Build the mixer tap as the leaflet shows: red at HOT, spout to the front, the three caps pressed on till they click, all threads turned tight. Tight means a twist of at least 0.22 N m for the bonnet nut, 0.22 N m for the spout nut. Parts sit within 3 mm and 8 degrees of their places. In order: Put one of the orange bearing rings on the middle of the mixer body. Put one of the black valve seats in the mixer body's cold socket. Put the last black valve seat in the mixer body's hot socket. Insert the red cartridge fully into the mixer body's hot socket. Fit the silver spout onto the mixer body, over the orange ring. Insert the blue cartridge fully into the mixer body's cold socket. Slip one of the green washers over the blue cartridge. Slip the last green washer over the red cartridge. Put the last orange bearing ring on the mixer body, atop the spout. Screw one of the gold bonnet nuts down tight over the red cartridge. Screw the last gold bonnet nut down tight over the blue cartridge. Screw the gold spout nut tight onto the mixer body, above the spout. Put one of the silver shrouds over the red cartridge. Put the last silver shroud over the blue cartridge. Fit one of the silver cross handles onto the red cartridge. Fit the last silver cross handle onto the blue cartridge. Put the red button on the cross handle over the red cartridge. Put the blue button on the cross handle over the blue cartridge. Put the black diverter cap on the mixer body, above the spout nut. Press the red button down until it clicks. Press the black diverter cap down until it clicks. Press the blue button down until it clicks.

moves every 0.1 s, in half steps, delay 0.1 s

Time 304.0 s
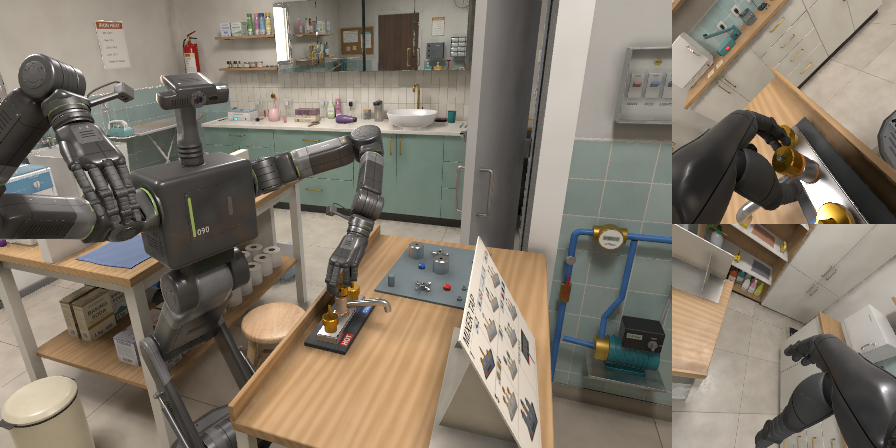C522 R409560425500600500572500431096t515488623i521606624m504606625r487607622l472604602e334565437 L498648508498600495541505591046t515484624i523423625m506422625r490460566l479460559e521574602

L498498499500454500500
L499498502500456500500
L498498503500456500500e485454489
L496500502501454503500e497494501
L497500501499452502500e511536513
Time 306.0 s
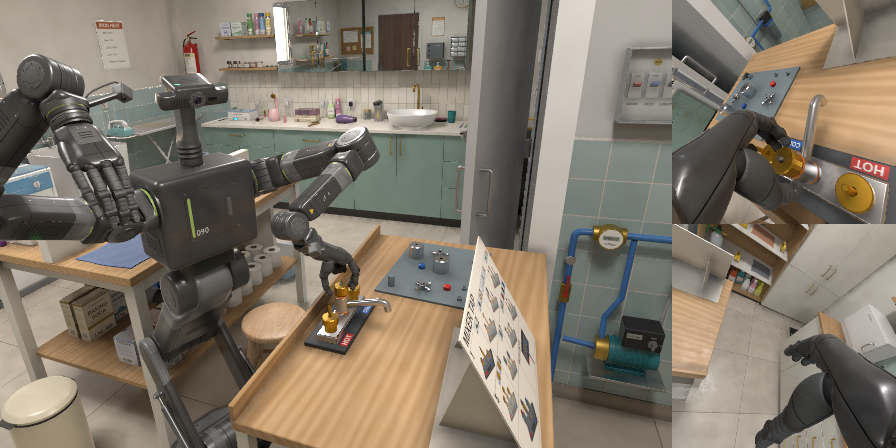C522 R408560424500600500572500431096t515488623i521606624m504606625r487607622l472604602e334565437 L497647506506600502413506451046t515484624i523423625m506422625r490460566l479460559e512568552

L502500504
hold
hold
Lt500494500i500506500m500506500
L501500503501502503500t500488500i500512500m500512500
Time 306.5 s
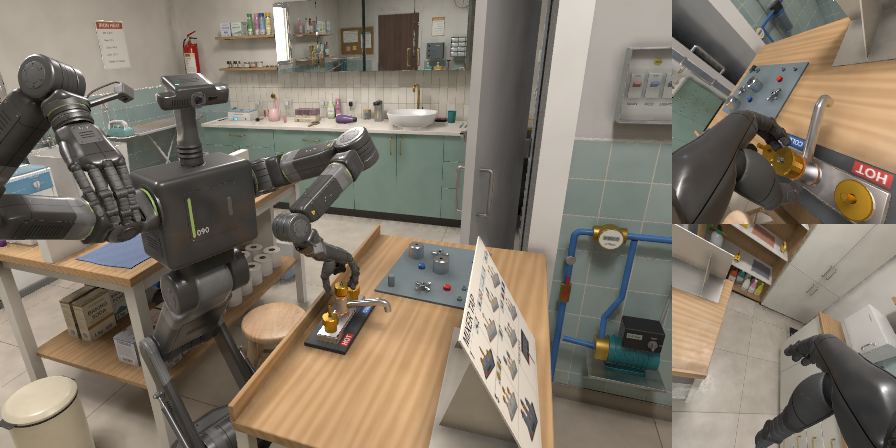C522 R409560424500600500572500431096t515488623i521606624m504606625r487607622l472604602e334565437 L497648507506600503413506451044t515483624i523424625m506424625r490460566l479460559e511569551

Lt501494500i500502500m500503500
Lt502479495i499509498m500509497r500500498l500500498
Lt504464485i498517494m500516492r500500497
Lt506455476i497524491m499523489l501500497
Lt505457477m499522490r500500497
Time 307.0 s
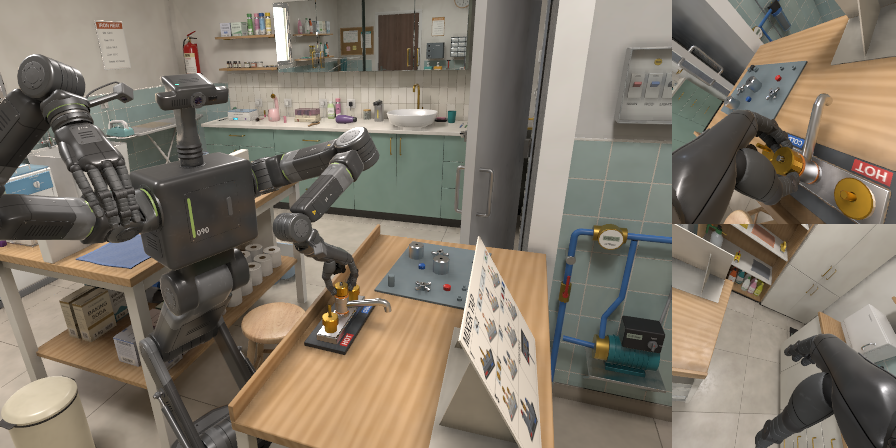C522 R408560424500600500572500431096t515488623i521606624m504606625r487607622l472604602e334565437 L497648506504600503413505451026t515472623i523431625m505431624r490460563l479460557e512569552

Lt506455476i497525491m500524489r500500497l501499498
Lt505456477m501524490l500500498
Lt505459479i498524492m500522491r500500497l500500498
L502498504500516500500t504463483i497520494m499519493l500500498
L502498504500542500500t503467486i497517495m499516494r500499497l500499498
